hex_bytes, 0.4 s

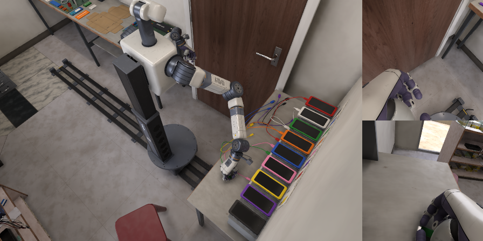R 152 1318 432, 17 93 -33, -89 0 -45, 2, tips 18 33 107, 18 55 110, 6 45 65, -10 43 57, -22 41 52. L -57 1158 1236, -6 74 -67, -76 -46 -45, 14, tips 17 -26 106, 17 -67 108, 7 -43 74, -10 -40 66, -21 -39 60. Base. Camera 2104, -9 84 54, 99 10 0

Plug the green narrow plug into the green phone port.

7F17FC829800800800FFF800800800800800800800800800800800800800800800800800800800800800D94800800800800800800800800800800800800800800800800800800
